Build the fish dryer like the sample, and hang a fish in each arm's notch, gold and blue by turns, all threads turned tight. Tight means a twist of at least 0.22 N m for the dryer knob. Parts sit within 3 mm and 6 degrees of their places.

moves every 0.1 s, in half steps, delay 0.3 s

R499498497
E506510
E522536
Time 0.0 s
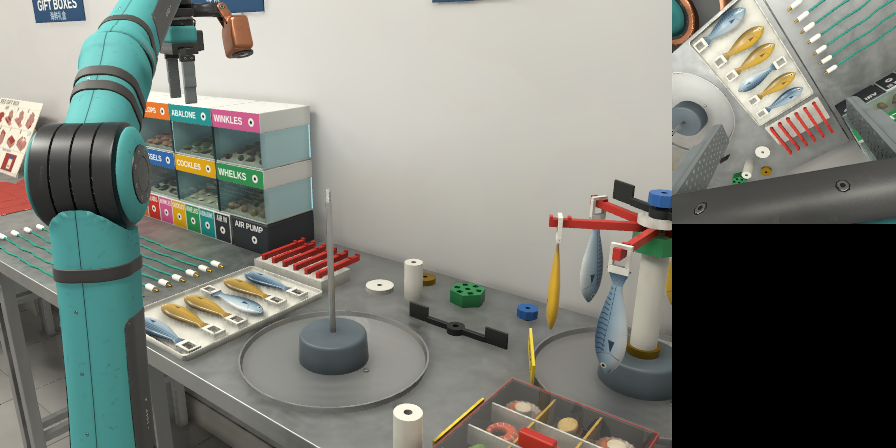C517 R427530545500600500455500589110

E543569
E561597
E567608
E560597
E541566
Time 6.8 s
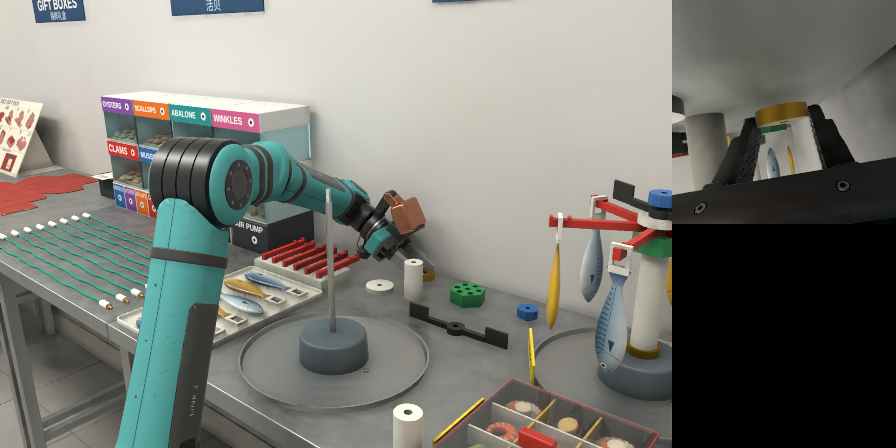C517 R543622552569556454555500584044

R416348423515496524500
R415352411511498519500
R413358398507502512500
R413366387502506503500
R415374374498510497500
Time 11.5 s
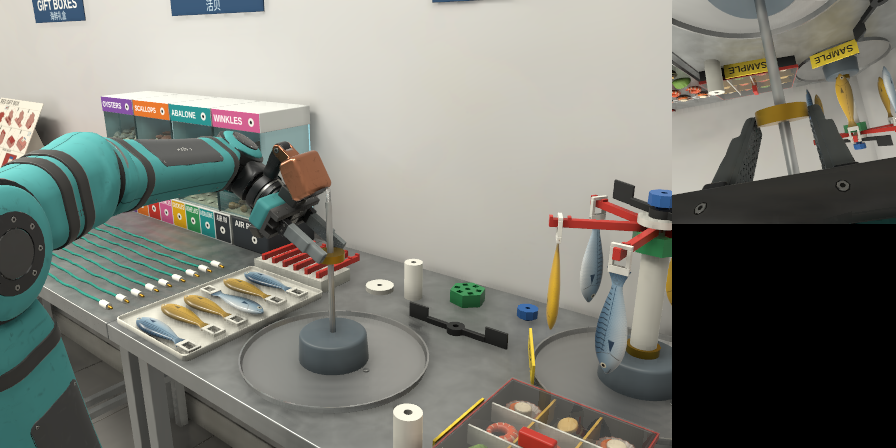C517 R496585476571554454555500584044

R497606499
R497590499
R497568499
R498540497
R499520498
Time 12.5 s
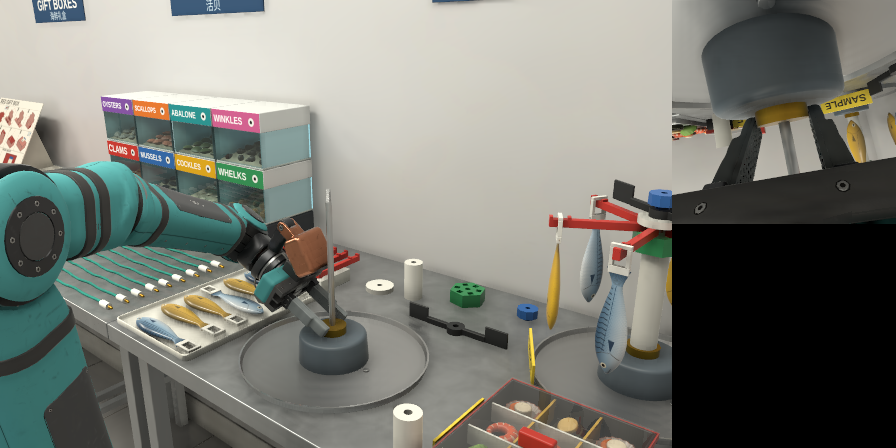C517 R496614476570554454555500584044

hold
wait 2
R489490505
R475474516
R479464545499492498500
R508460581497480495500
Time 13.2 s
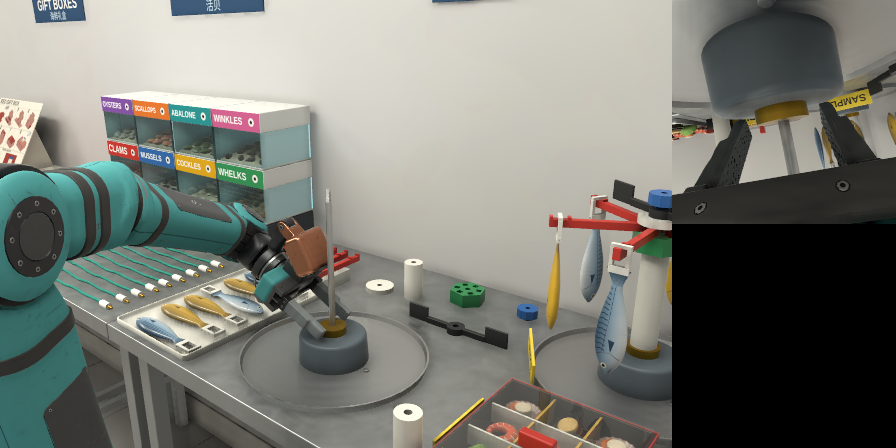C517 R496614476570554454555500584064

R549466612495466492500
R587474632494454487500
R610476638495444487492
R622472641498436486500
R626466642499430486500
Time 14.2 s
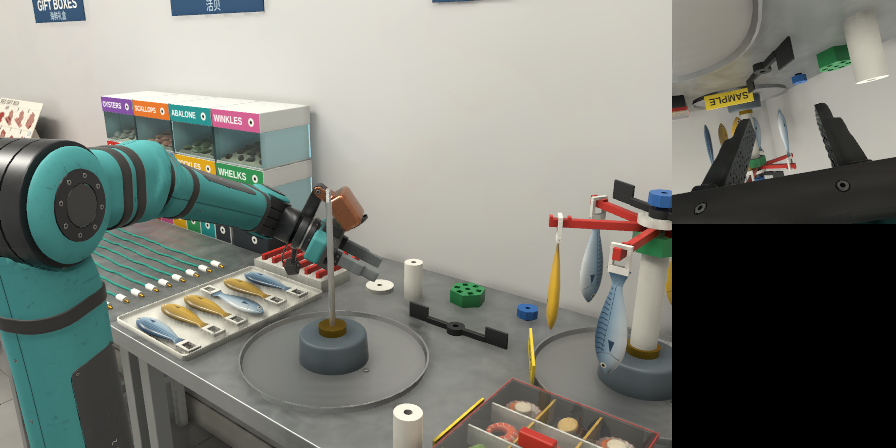C517 R521603516590544495506500600056

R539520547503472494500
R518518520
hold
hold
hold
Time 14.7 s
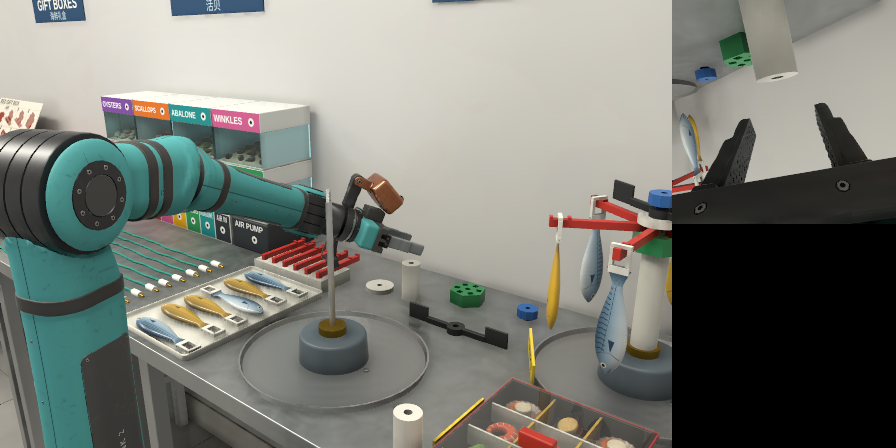C517 R536601535589538523475500597056

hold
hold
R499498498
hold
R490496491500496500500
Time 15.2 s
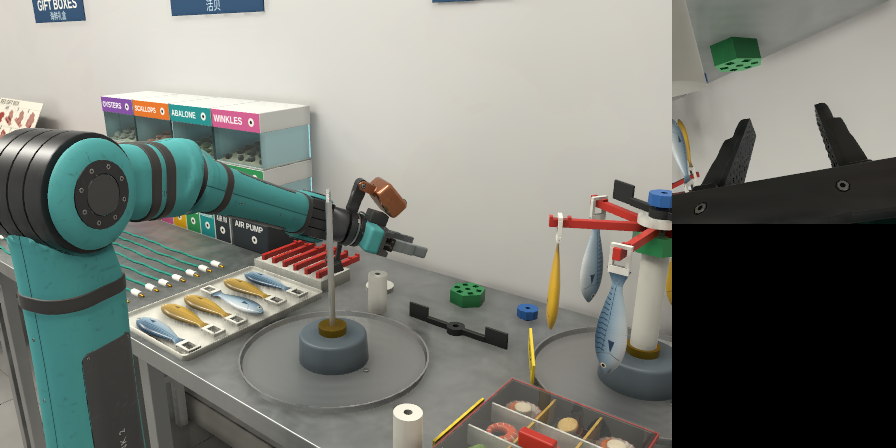C517 R537603536589538526472500596056

R469490476500484500500
R440482455500470500500
R407474431500454500500
R392476423500446500500
R405498433500452500500
R433518451500466500500
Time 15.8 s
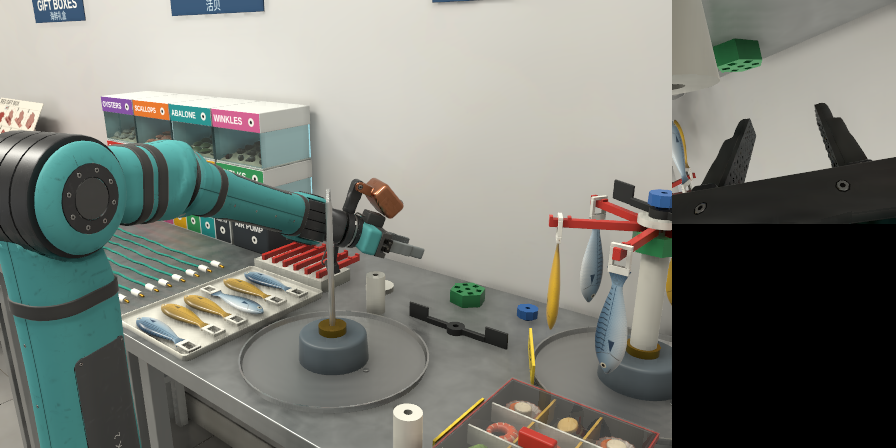C517 R534602533587538531466500594056

R464526475
hold
R493506495500496500500
R497500498
hold
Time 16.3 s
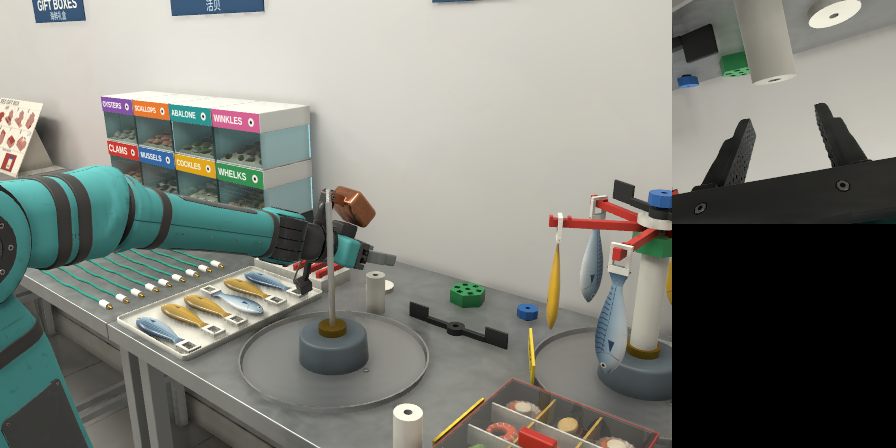C517 R517602522575538554441500581056

hold
R498522499
R498548499
R498568499
R497568500
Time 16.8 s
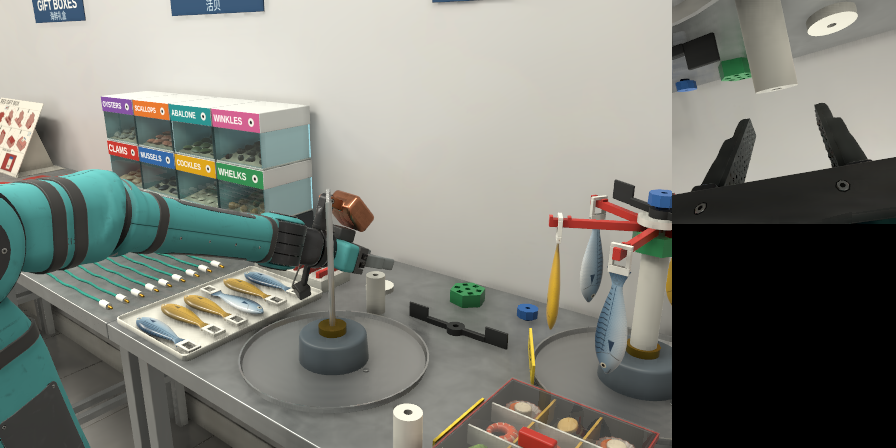C517 R517603522574538555440500580056

R498550499
hold
hold
R498500499500500500460
R498498499500500500460
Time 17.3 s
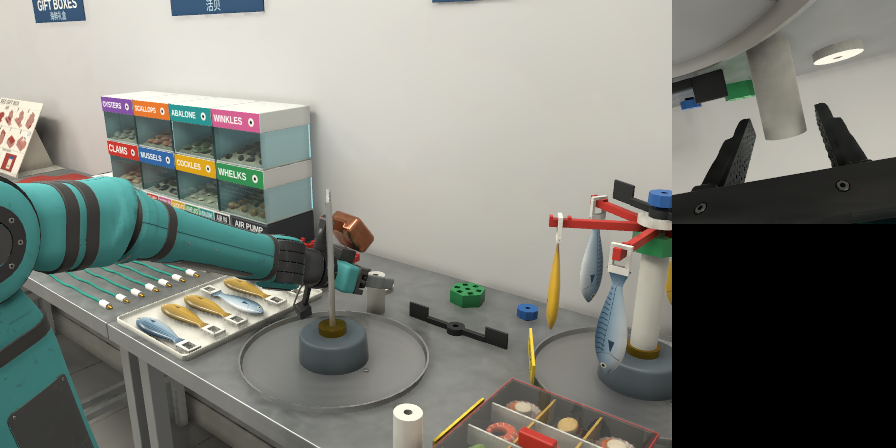C517 R517614522574538555440500580056

R498498499500500500460
R498498499500500500490
R498498499500500500490
R498498499500500500490
hold
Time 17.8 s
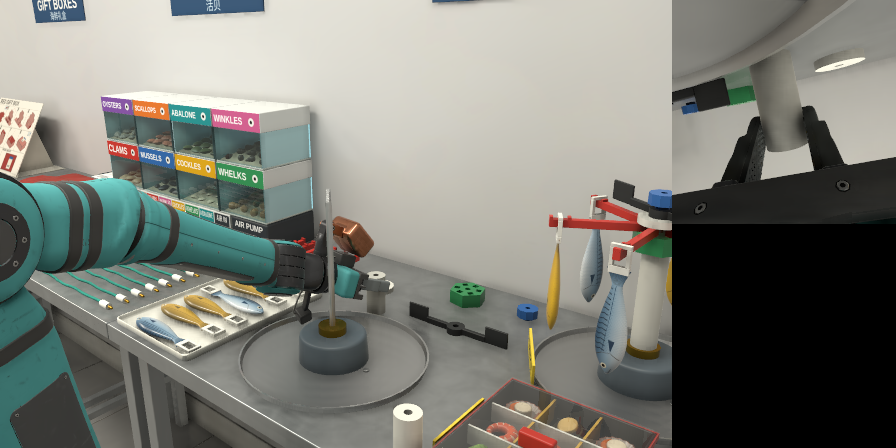C517 R517615522575538555440500580034

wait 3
R497474498
R492446494501502498500
R480404483502504497500
R467374471504508495500
R453354459504510495500
R444346450506512495500
R440342446506512495500
R440342443504512493500
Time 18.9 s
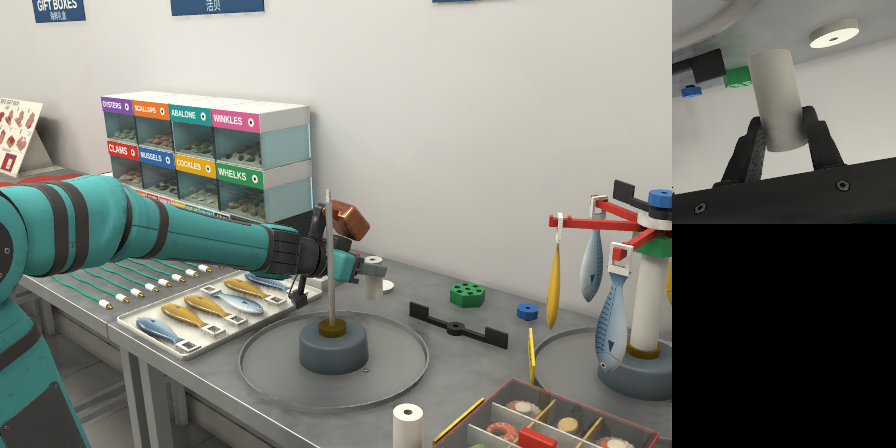C517 R515604520576536554442500581034

R439342439504508493500
R441344435503500495500
R448348427502488497500
R457358420501476498500
R468386426500470500500
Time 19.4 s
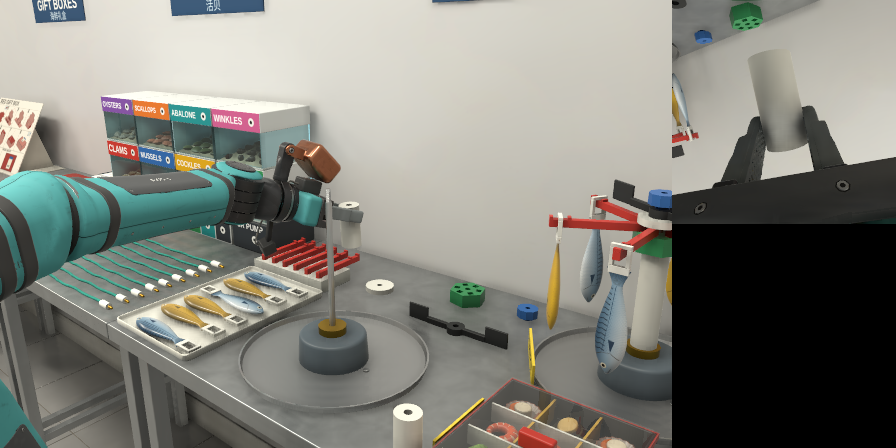C517 R504574510581532549448500586034

R478416440499470502500
R487442453499470502500
R493456461499472502500
R494458461499472502500
R496462461499472501500
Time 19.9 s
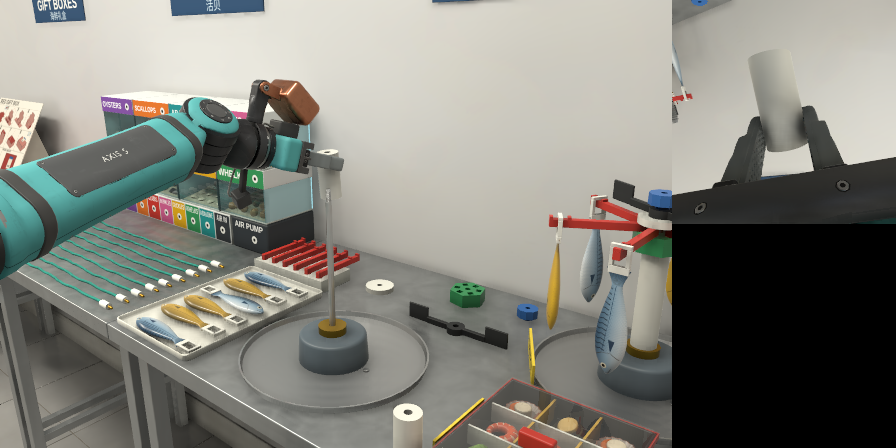C517 R496549496574531559438500578034

R497468463496472501500
R499474466496472501500
R500476469496470501500
R501478469497470502500
R499478468497470502500
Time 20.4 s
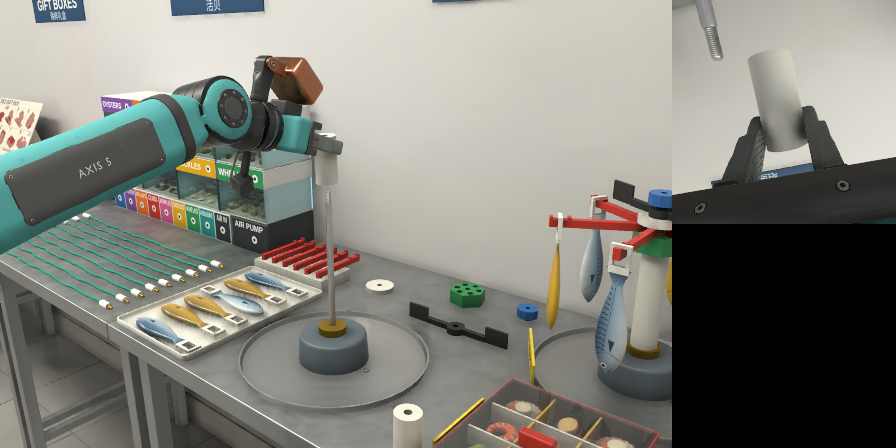C517 R495542488561534572424500565034

R499484469498470501500
R499502472498472501500
R500518479498478501500
R500520487
hold
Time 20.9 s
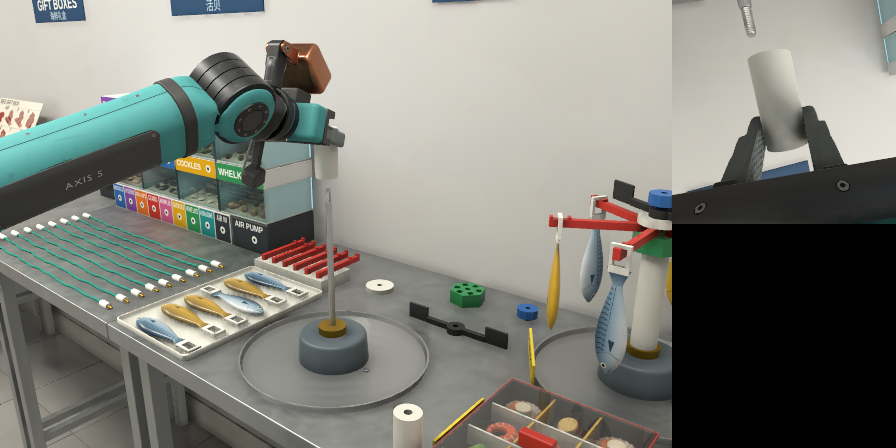C517 R496538482546537581413500549034

hold
R501500497500498500500
hold
hold
hold
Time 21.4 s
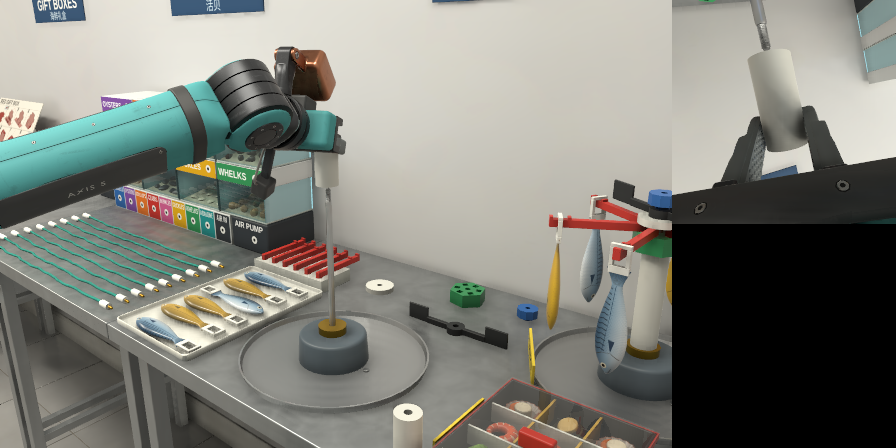C517 R495541479538537585409500541034

hold
hold
hold
R499500503
hold
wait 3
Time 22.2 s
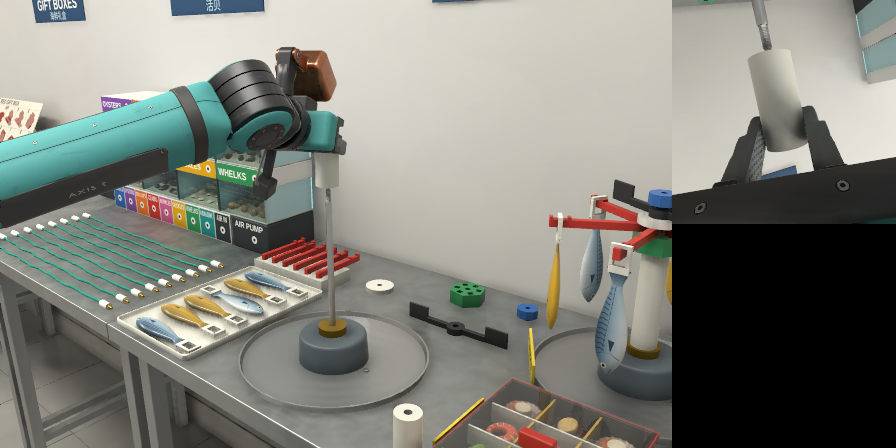C517 R496541479537537585408500540034

R500502500
R500508500
R500512500497500499500
R500514500
R499514498
R499516498
R500516500
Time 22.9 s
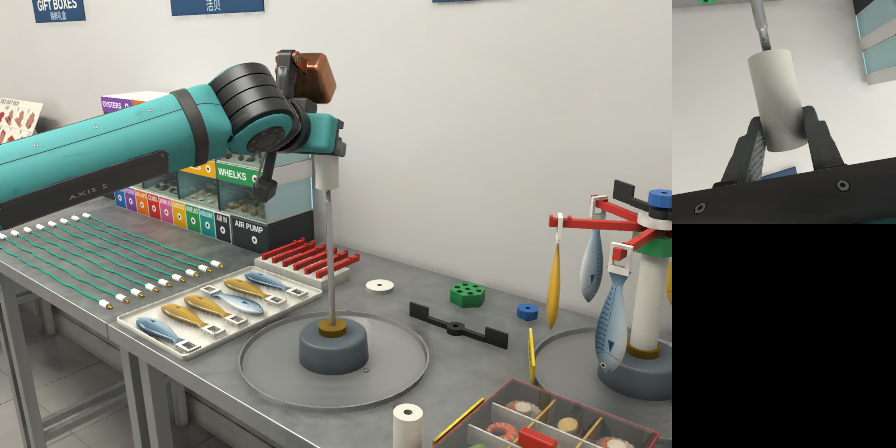C517 R496542479537538585408500540034

R500516500
R500514500
R500514500
R500514500
R500514500
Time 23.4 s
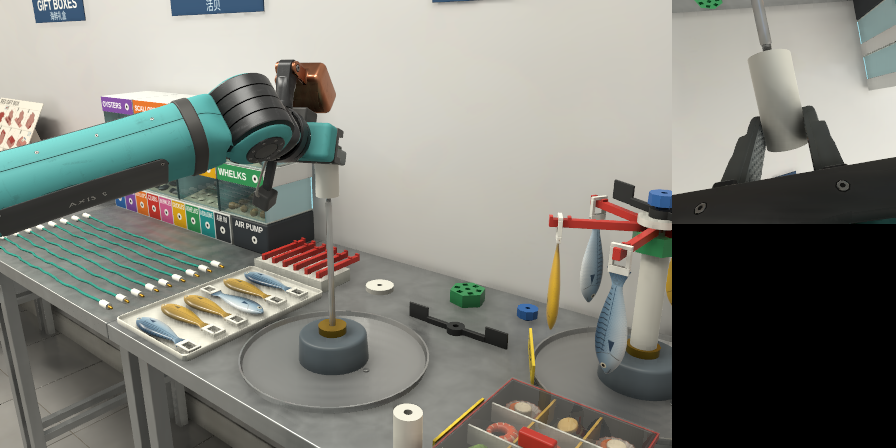C517 R495545479537538585408501540034

R500512500
hold
hold
hold
R499504498
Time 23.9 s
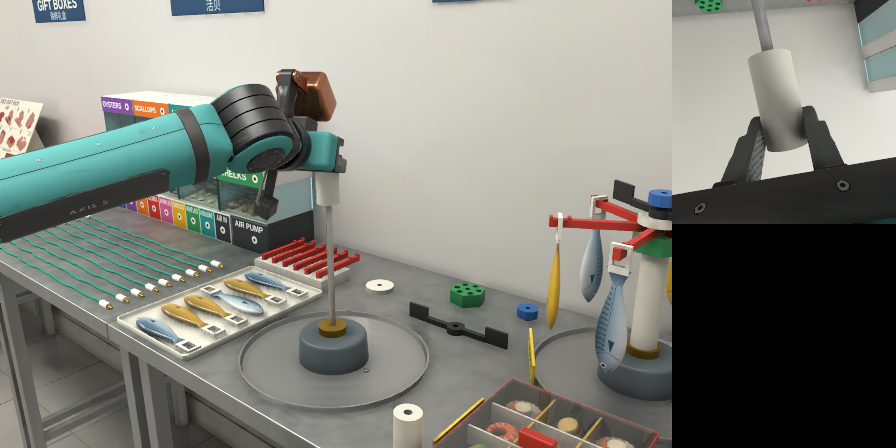C517 R496548479537538585408501540034

R499526498
R499554498
R499586498
R499608498
R499620498
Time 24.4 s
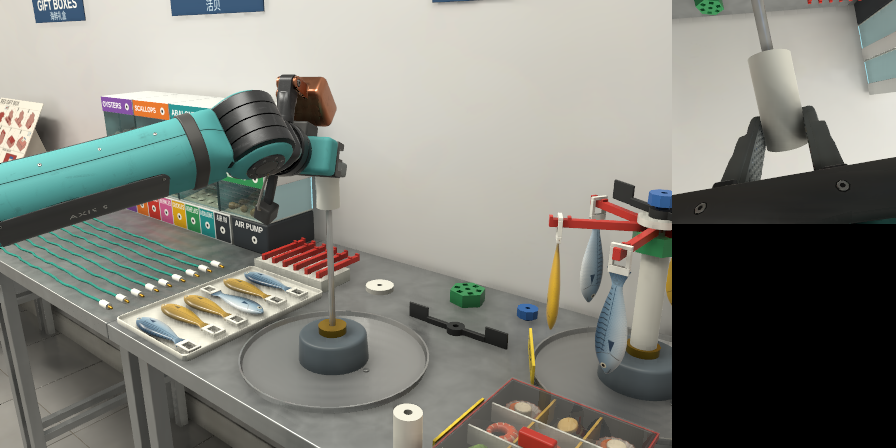C517 R496551479537538585408501540034

R499624498
R499626498
R499626498
R499626498
R497622499
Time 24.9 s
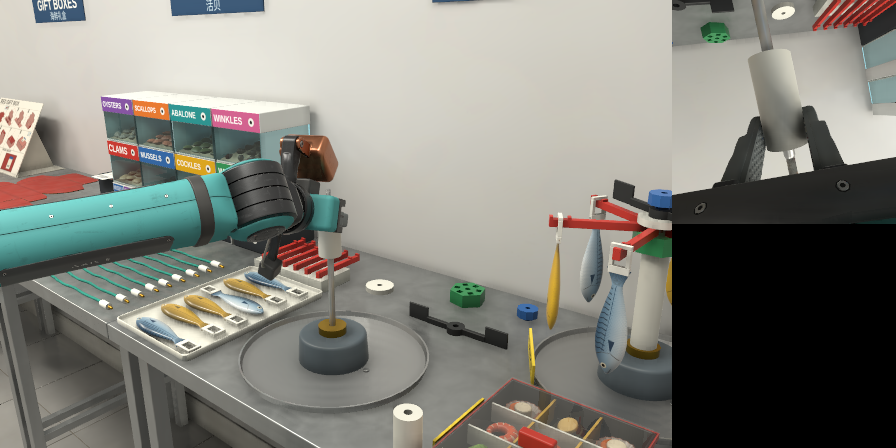C517 R496572479537538585408501540034

R498604496
R497582497
R498552496
hold
hold
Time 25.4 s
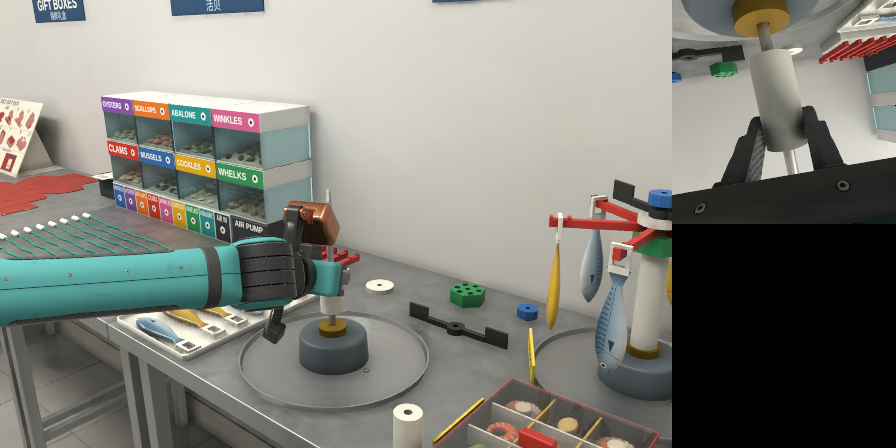C517 R496595479537538585408501540034

hold
hold
R500498500
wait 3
R500498500500500500522
hold
hold
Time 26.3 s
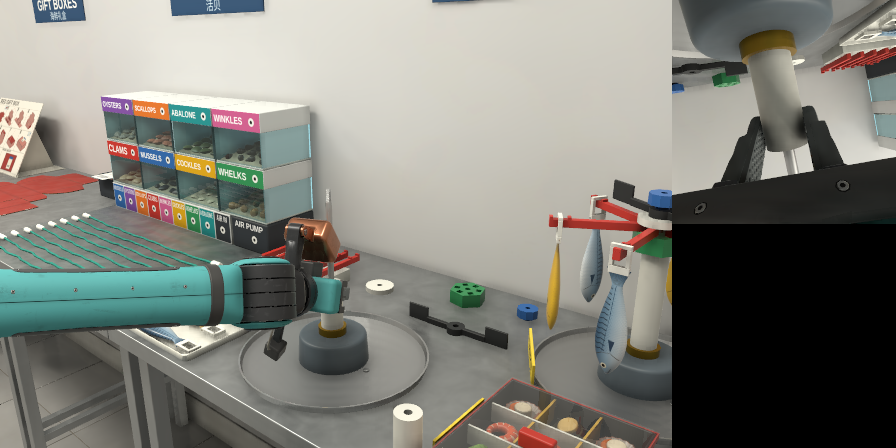C517 R496600479537538585408501540034

hold
R499498498
R491490480
R483478457498504501500
R484472428497520503500
R492472407495542504500
R502480400495558504500
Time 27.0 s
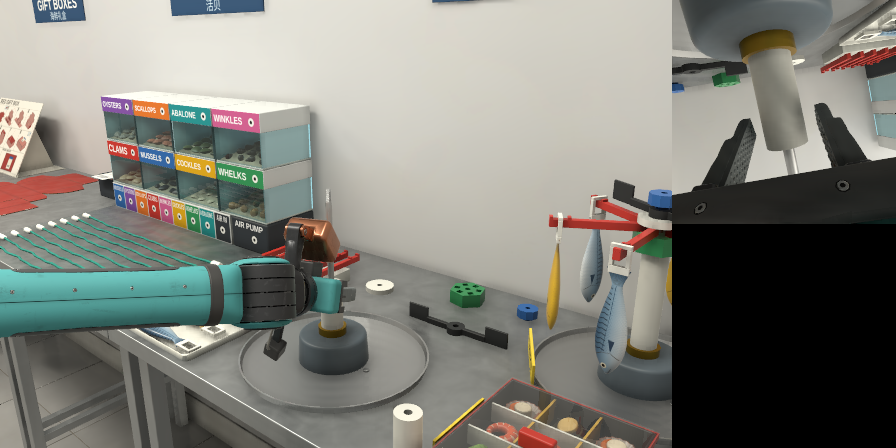C517 R495599479537538585408501540056

R510486413496558502500
R513490432497552499500
R517494449497544500500
R517496456497540500500
R516498459499538501500
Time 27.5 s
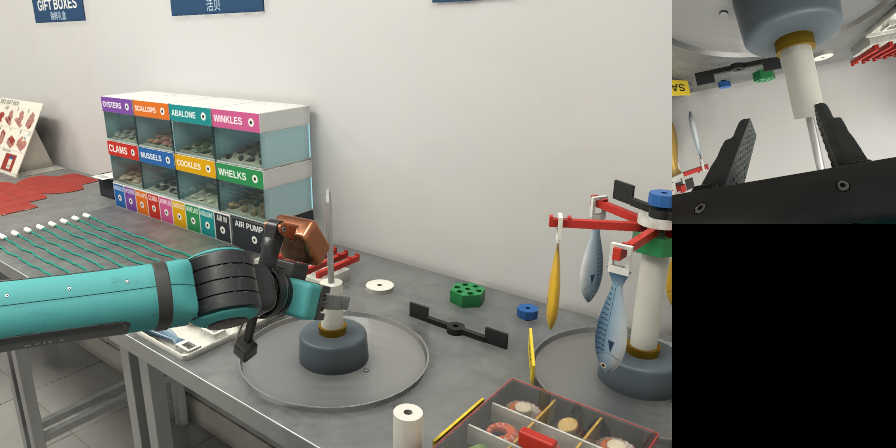C517 R494595463555541572421499561056

R515498460499536501500
R516498459499536502500
R518500456499540502500
R522500454500542500500
R524498454500546500500
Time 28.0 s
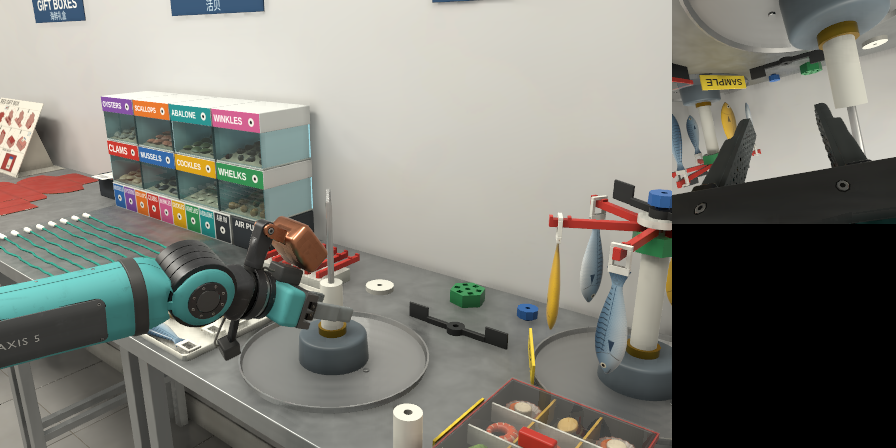C517 R496595454572543554440500580056

R524498451501546498500
R524498452500548500500
R526500446500552500500
R538502426499574497500
R550504405499598496500
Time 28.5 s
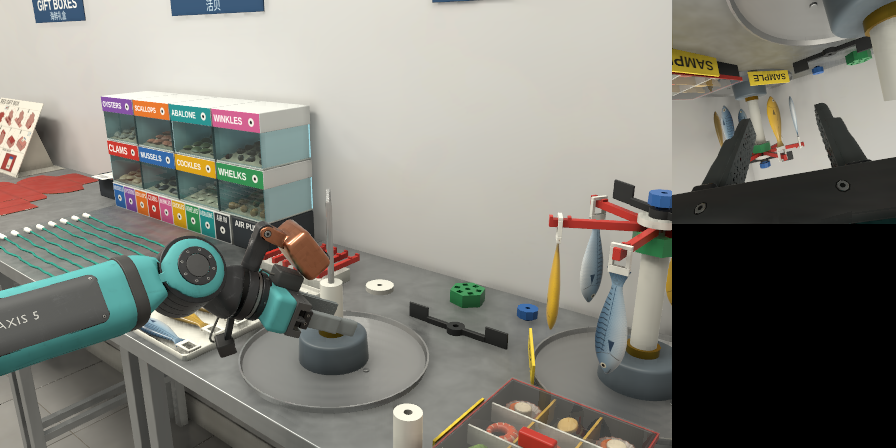C517 R500595445584544533464500593056

R564506391497616493500
R567506386496626492500
R566508388495628491500
R560512394493624492500
R546526417492598493500
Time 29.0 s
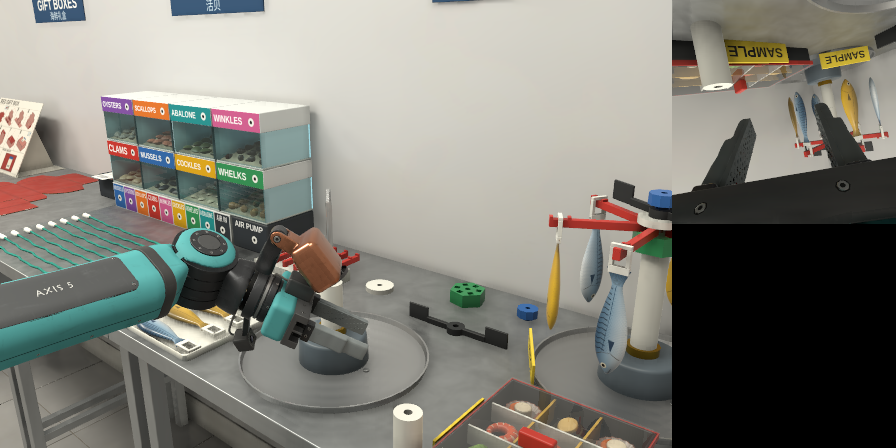C517 R507596430589544488513500599056

R529540444495568496500
R512538469496538499500
R503526484
hold
hold
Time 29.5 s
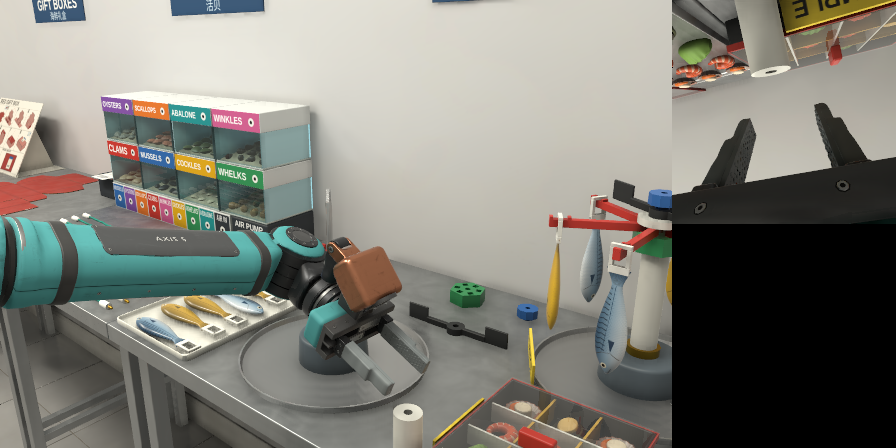C517 R519600412561538430575500566056

hold
hold
R500524500
R500550500
R500568500
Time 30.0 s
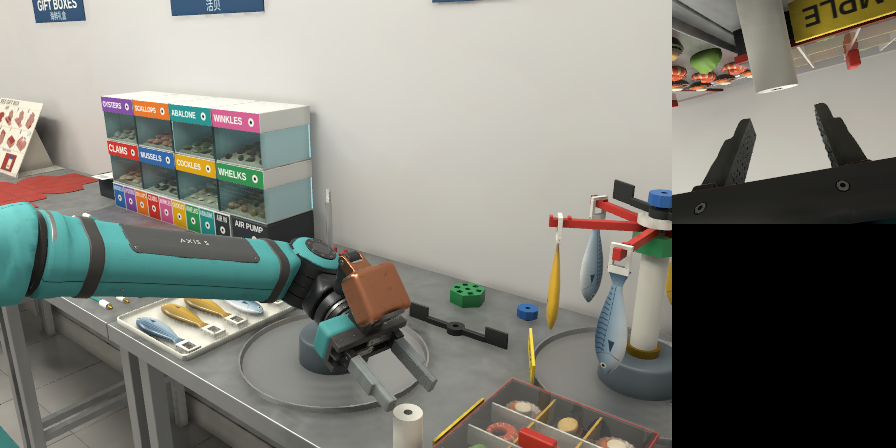C517 R519603410555538425580500560056

R498570499
R497550500
hold
hold
R498502499500500500460
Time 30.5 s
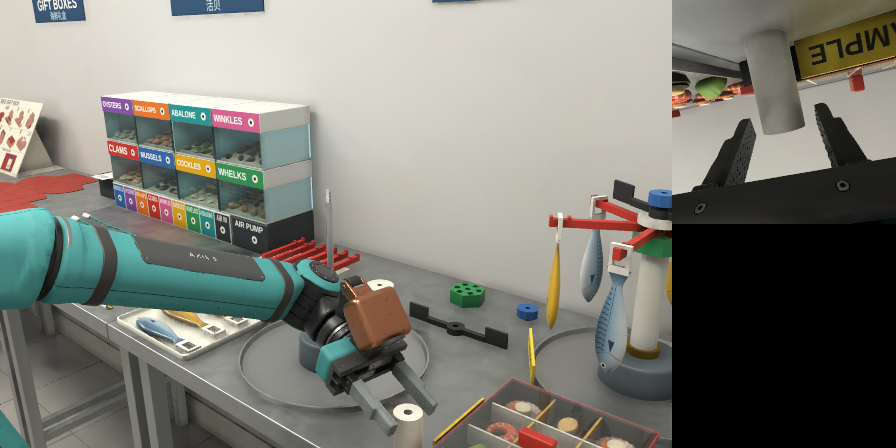C517 R519613410555537425580500559056

R498500499500500500460
R498498499500500500460
R498498499500500500490
R498498499500500500490
R498498499500500500490
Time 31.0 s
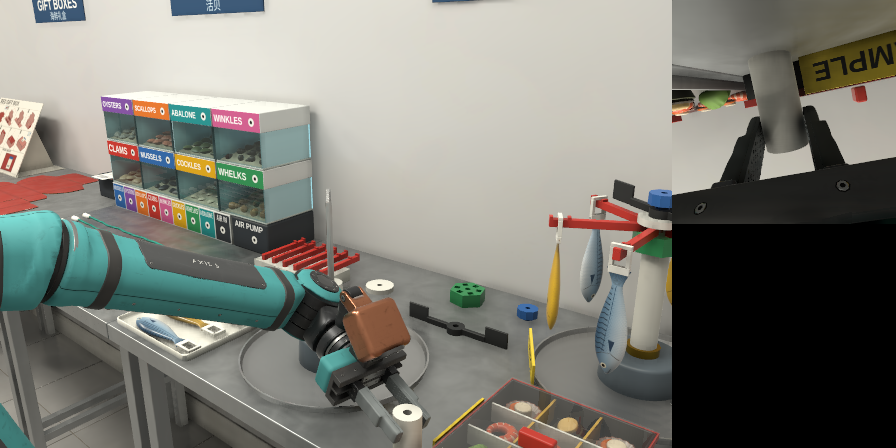C517 R519615410555537425580501559035

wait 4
R498472503
R496444512501496498500
R487406535501486498500
R477382560500476497500
R467366586498466499500
R464360600497460497500
R462358608497458497500
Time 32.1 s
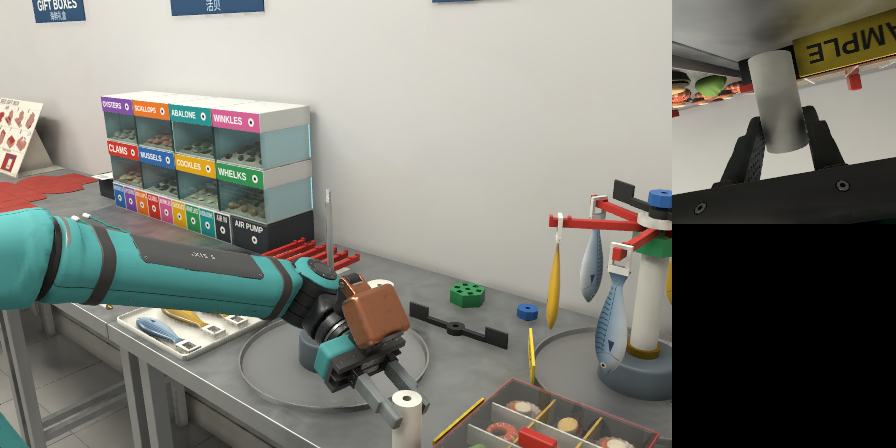C517 R518607413557538427578500562035

R459358612497456497500
R459358614499456499500
R458358615499456498500
R459360616499456498500
R457360618498460497500
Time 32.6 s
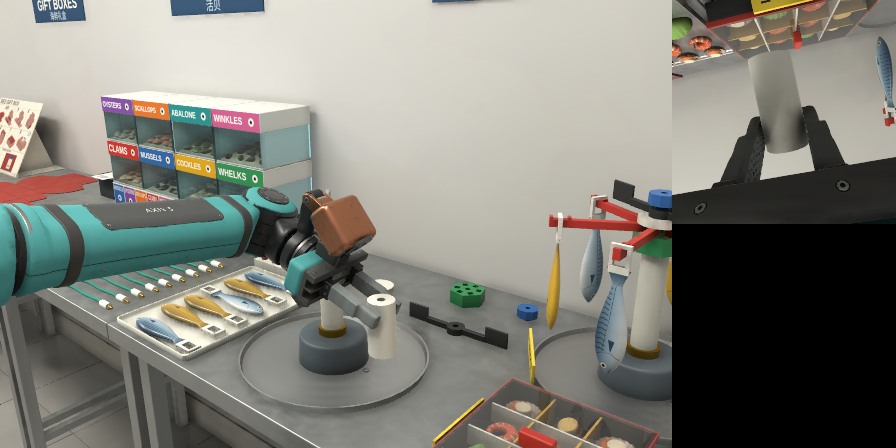C517 R512583430573536442562500578035

R456366621499468498500
R456372627500480500500
R459384630501494502500
R461400626501506504500
R469442601501510504500
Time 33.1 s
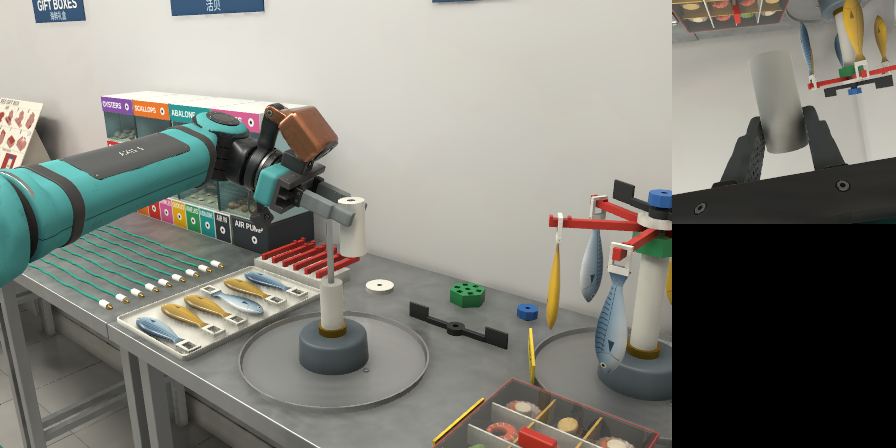C517 R504556452586535464538501592035

R479482572501510504500
R488506539
hold
hold
hold
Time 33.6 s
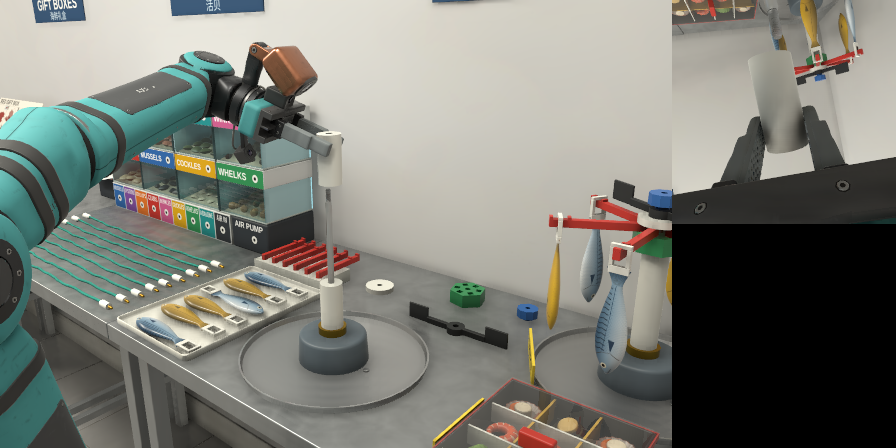C517 R498540474585538464539501592035

R497498499
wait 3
R497498497
hold
hold
R497500497
R497504499
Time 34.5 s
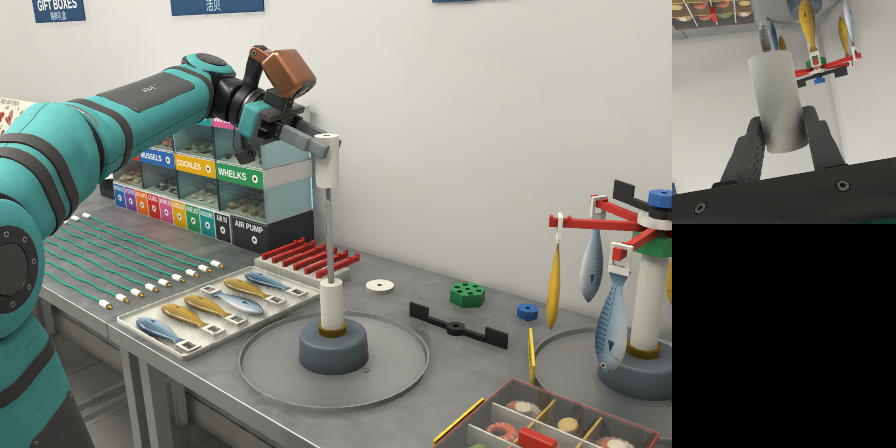C517 R497542476585538463540501592035

R497508499
R496512500
R495514498
R497514497
R497514497
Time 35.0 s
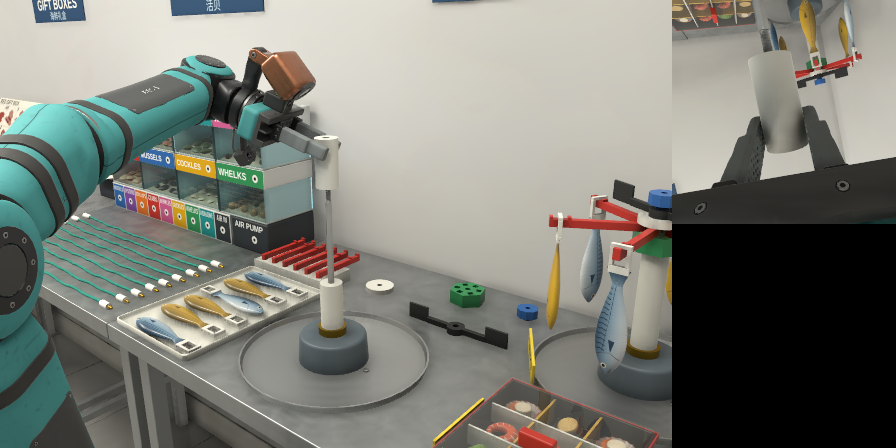C517 R497542476585538463540501592035

R497514499
R497514499
R497514499
R497514499
R497514499
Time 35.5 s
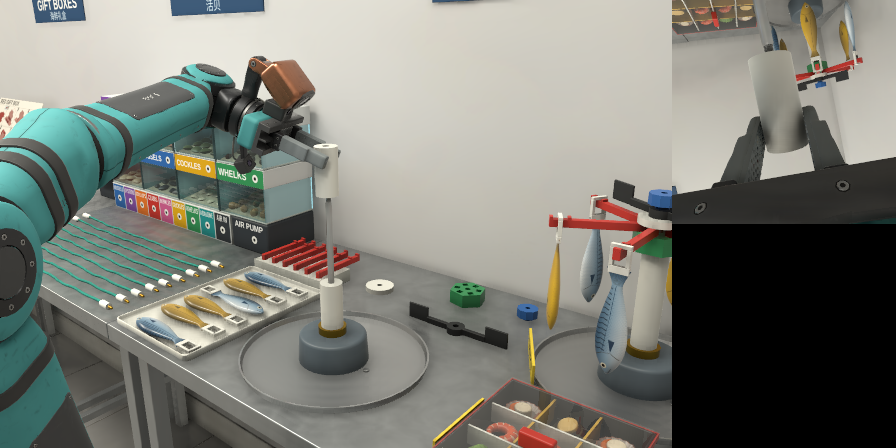C517 R497546476585538463540501592035

R497512499
hold
R497506499501500502500
R497498499501500502500
hold
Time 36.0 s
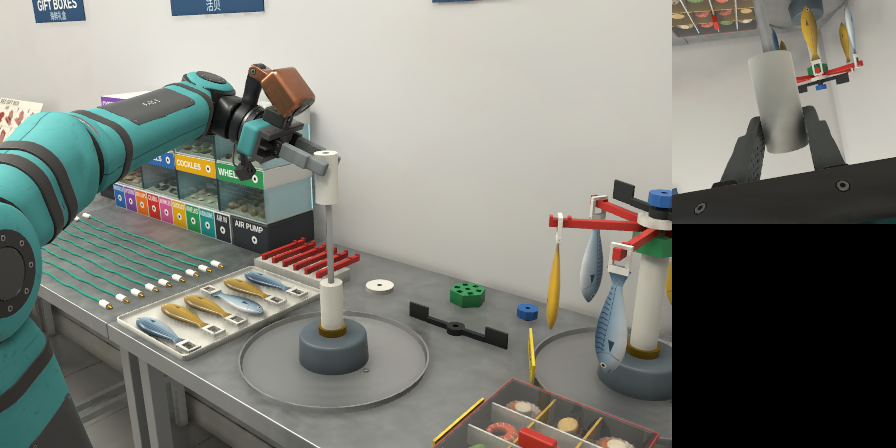C517 R497548476585537463540500592035

hold
hold
R497498499
hold
R497500499
R498504501501500502500
R498506501
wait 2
R498536501
R498566501502502504500
R496606502
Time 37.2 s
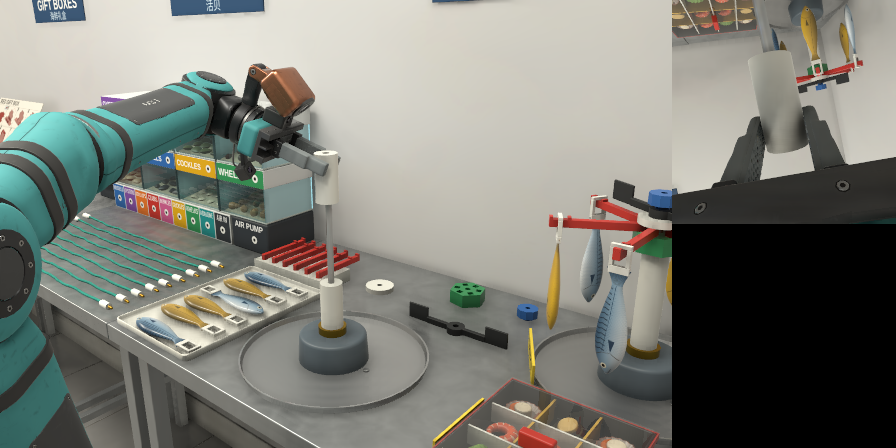C517 R497548476585538463540500592035

R498620501
R496624500501500502500
R495624502
R495610502
R495586502
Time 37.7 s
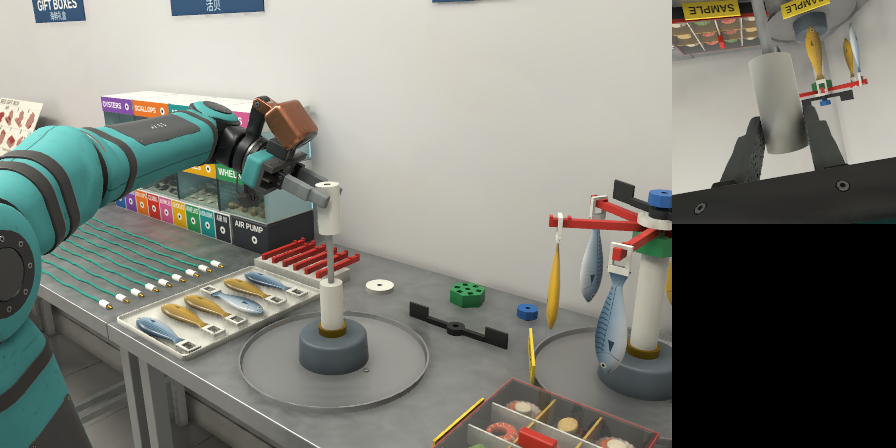C517 R497563476584539462541500591035

R495554502
R495528502
hold
hold
hold
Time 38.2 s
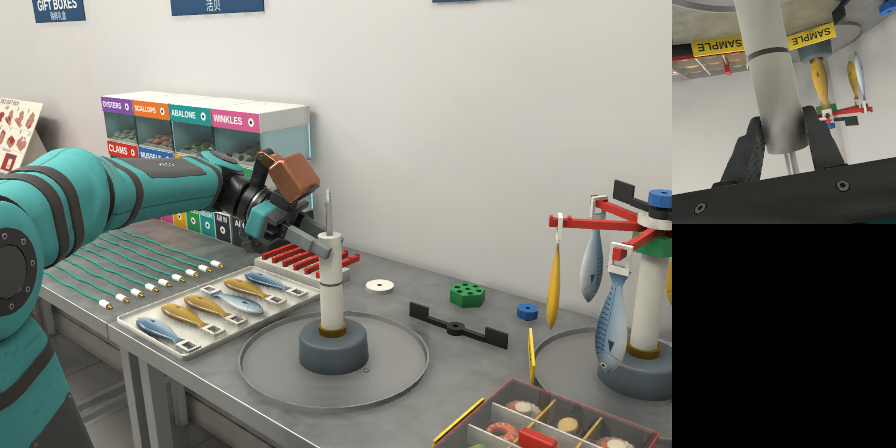C517 R497581476584539463541500591035

R498498501
hold
hold
hold
R497498499
hold
hold
hold
R497498499500500500521
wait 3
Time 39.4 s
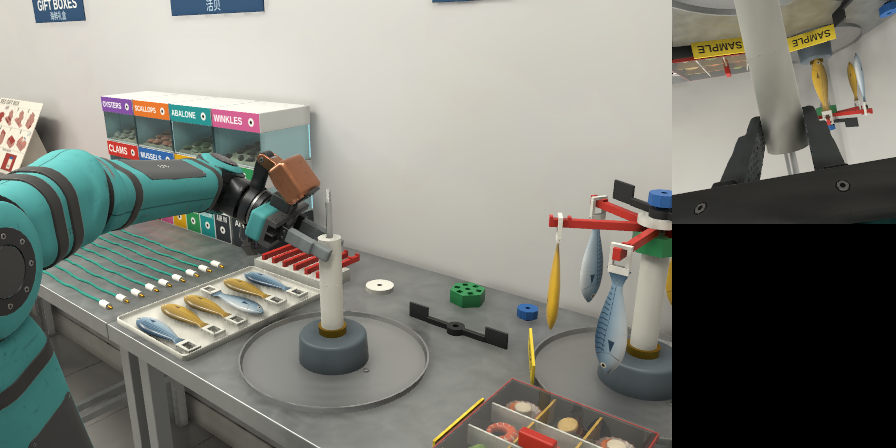C517 R497581476584539463540500591035

R493494503
R471486513
R451480528502508505500
R441494550511526519500
R450516570520546535500
R483544584532558547500
